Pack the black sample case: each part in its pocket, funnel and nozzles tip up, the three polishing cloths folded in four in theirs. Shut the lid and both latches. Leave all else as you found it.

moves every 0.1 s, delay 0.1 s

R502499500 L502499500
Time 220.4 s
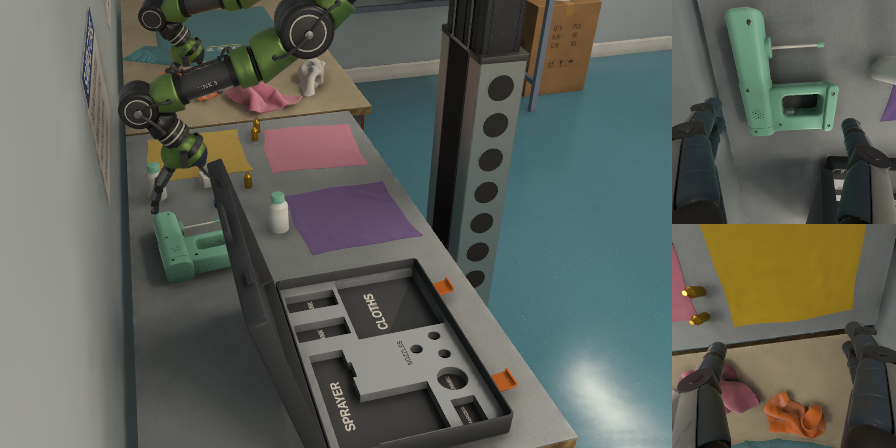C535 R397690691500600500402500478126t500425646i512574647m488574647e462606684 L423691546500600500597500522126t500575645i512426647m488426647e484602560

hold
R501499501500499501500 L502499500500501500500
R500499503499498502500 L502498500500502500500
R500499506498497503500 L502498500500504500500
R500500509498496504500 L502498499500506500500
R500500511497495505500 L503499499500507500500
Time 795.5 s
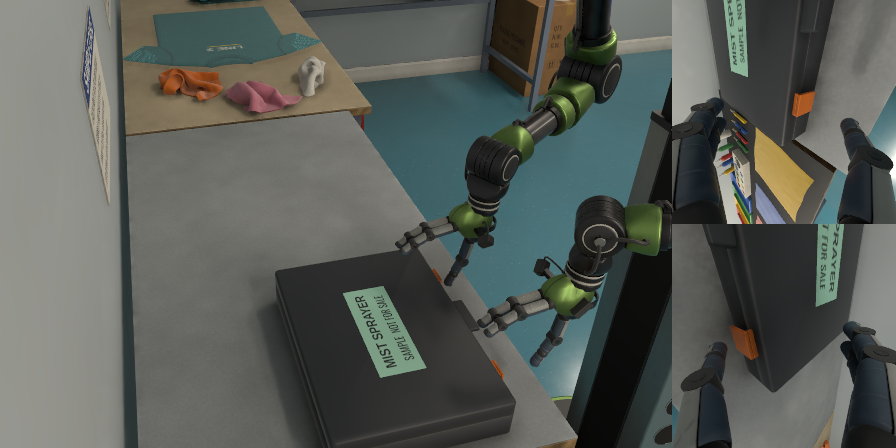C535 R544701508432571480432429481126t500425646i512572647m488572647e628633577 L572697448432571480568571520126t500574646i512427646m488426646e677624429

R513493505m500501500 L506490501
R513488506t500501500 L506487500
R512484507 L506486499
R512480508 L507484498
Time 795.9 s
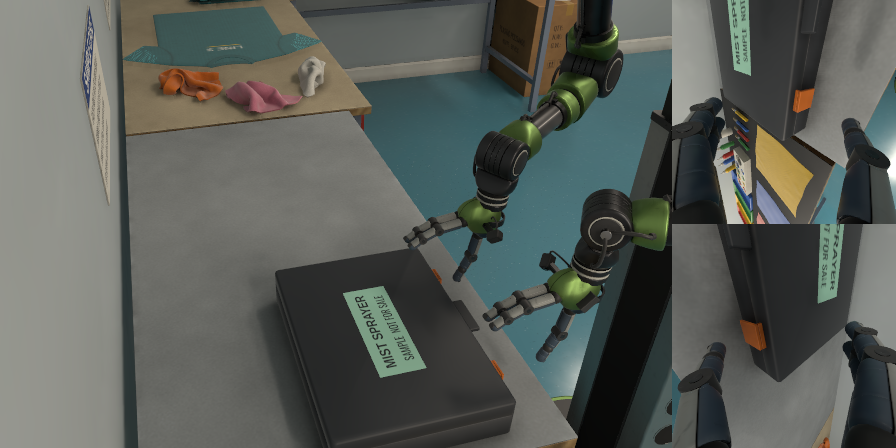C535 R548699509432570480432429481126t500425645i512574646m488574646e630631581 L574694449432571480568571520126t500575646i512426646m488426646e679623427

R512479508 L507484497
R513478509 L507483497
R513478508 L507483497
R512477509 L507483497
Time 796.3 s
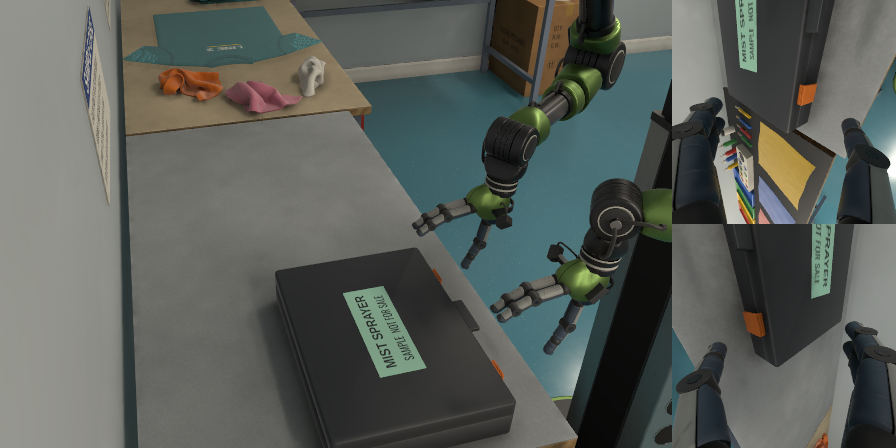C535 R552693512432571480432429481126t500425645i512574646m488574646e632629585 L576689448432571480568571520126t500575646i512426646m488426646e681621426

R512477509 L507483497
R512477509 L507483497
R512478508 L507483497
R511478508 L506484497
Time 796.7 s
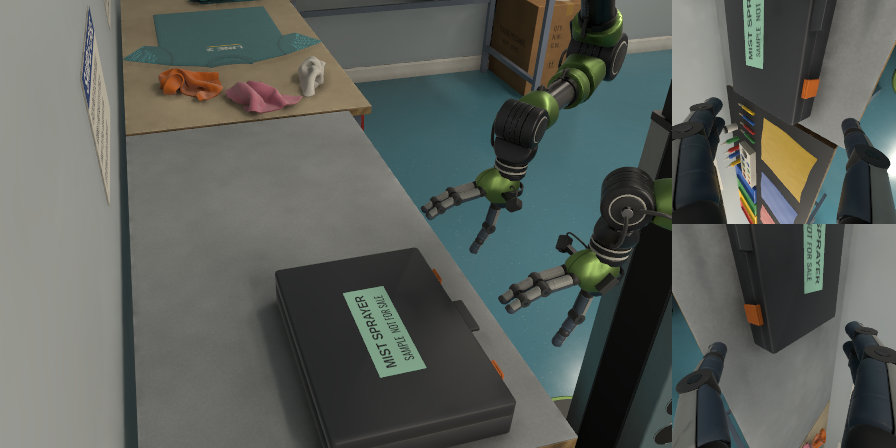C535 R556686515432571480432429481126t500425645i512574646m488574646e634626590 L579683447432571480568571520126t500575646i512426646m488426646e684618425

R510480508 L506485497
R508483506 L505488497
R506488504 L504491498
R504493502
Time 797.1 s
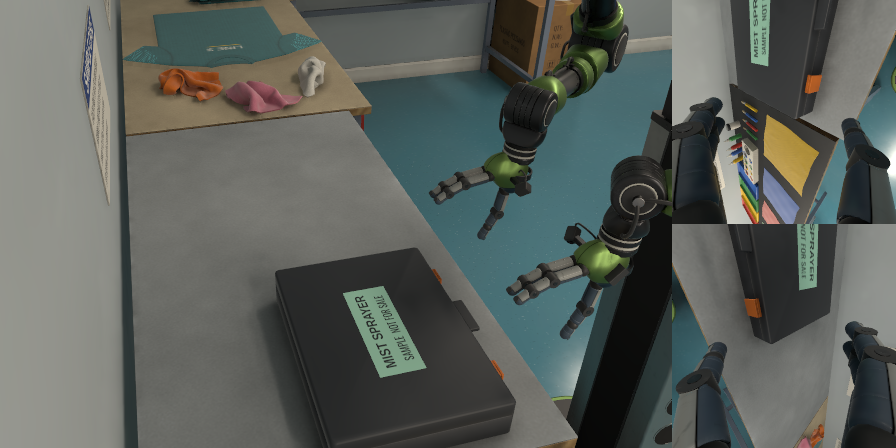C535 R559679517432570480432429481126t500425645i512574646m488574646e636623595 L581679446432571480568571520126t500575646i512426646m488426646e687616425

hold
hold
hold
hold
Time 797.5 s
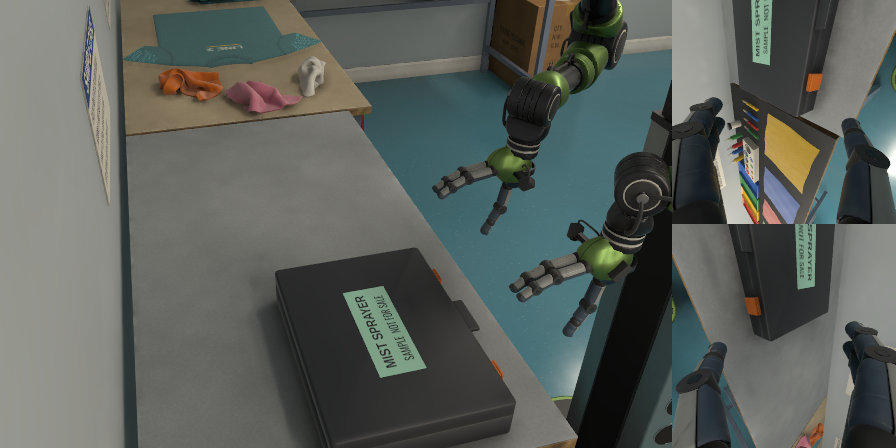C535 R560677518432570480432429481126t500425645i512574646m488574646e636623596 L581677446432571480568571520126t500575646i512426646m488426646e688616425

hold
hold
hold
hold
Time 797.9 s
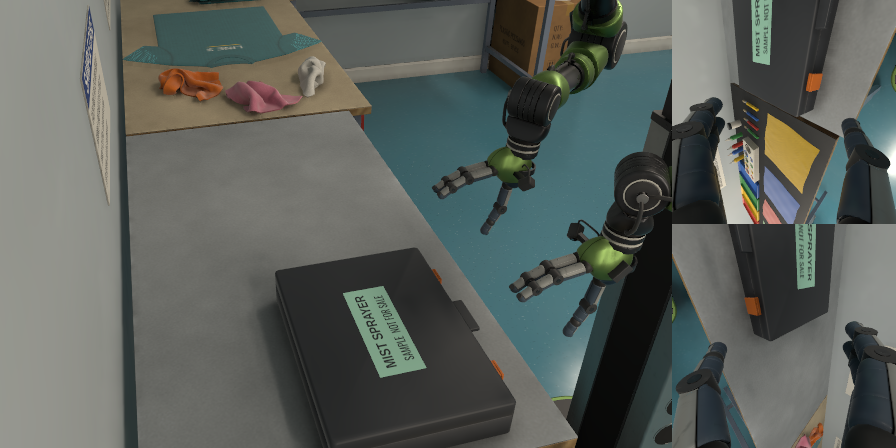C535 R560677518432570480432429481126t500425645i512574646m488574646e636623596 L581677446432571480568571520126t500575646i512426646m488426646e688616425

hold
hold
hold
hold
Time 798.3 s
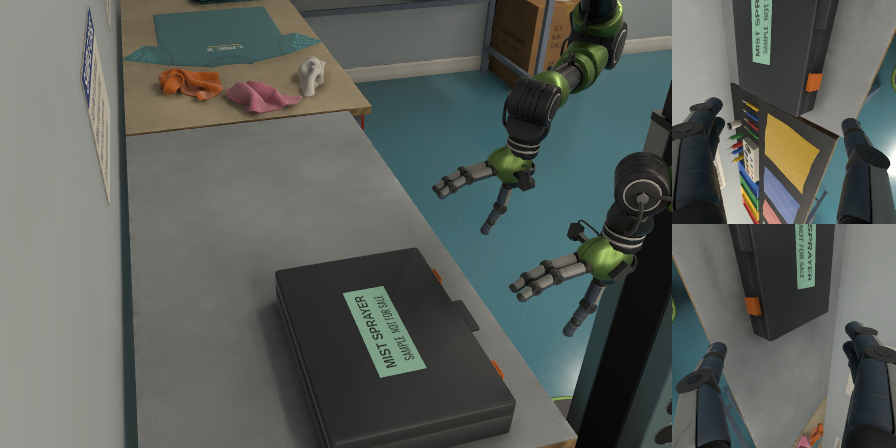C535 R560677518432570480432429481126t500425645i512574646m488574646e636622596 L581677446432571480568571520126t500575646i512426646m488426646e688616425

done
